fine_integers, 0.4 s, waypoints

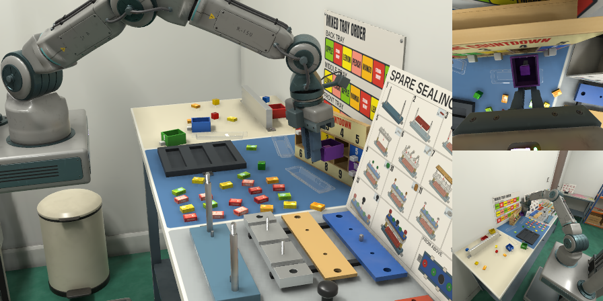R 647 -331 83, 12 3 -99, 27 -96 0, 13. Base. Camera 205 -1472 558, 20 91 -36, 97 -22 -3
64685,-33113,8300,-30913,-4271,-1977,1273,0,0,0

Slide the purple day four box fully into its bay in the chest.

65933,-32800,8371,-30933,-4151,-1978,659,1,-1,-3
